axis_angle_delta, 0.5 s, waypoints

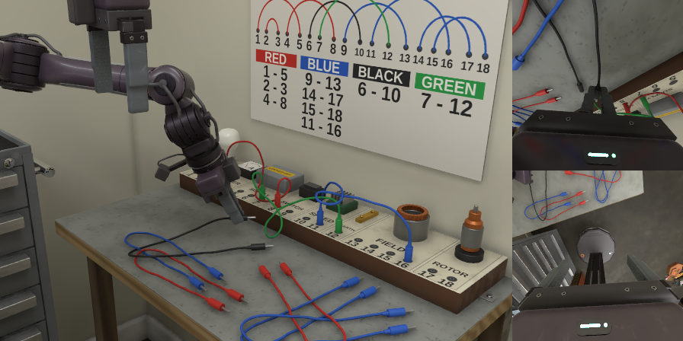R 303 -52 379, 0 0 -100, 0 -100 0, 110. L 595 194 59, 42 -11 -90, 54 83 15, 12. Base. Camera 106 -675 512, 49 80 -34, 85 -52 0

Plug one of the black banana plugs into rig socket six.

right position: 0.0 0.1 0.0; rotation: 0.33 -0.90 -0.29 0.1
left position: 0.2 4.0 3.3; rotation: 0.50 -0.36 -0.79 54.7; gripper: 0.0
